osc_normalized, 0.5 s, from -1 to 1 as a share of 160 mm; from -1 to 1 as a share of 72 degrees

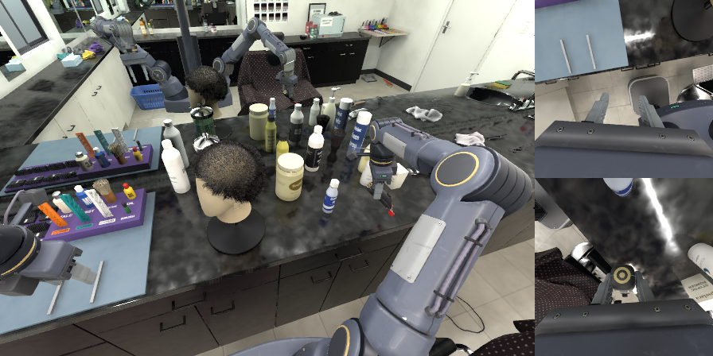R 453 -532 137, -14 -12 -98, 87 -49 -6, 35. L 334 269 262, 17 -4 -99, -26 -96 0, 50. Base. Camera 52 -25 682, 71 -22 -67, -29 -96 0

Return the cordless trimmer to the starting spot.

[0.349, -0.396, -0.260, -0.118, 0.034, 0.401, 1.00, 0.000, 0.000, 0.000, 0.000, 0.000, 0.000, 0.09, 0.000, 0.000, 0.000]
